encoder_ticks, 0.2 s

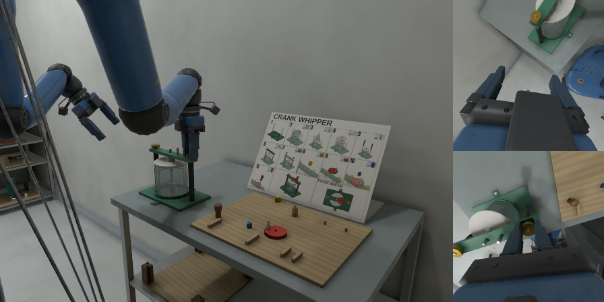R joints -30 19 86 0 -105 -140, 487 15 172, 0 0 -100, -19 -98 0, 27. L joints 42 -12 125 34 -99 -99, 393 328 226, 50 -30 -81, -83 -44 -35, 94. Torso joints 837. Base. Camera -196 -710 453, 74 62 -27, 65 -76 0
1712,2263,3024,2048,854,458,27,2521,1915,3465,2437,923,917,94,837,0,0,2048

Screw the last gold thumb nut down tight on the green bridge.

1713,2263,3024,2049,854,787,0,2521,1915,3465,2437,923,917,94,837,0,0,2048
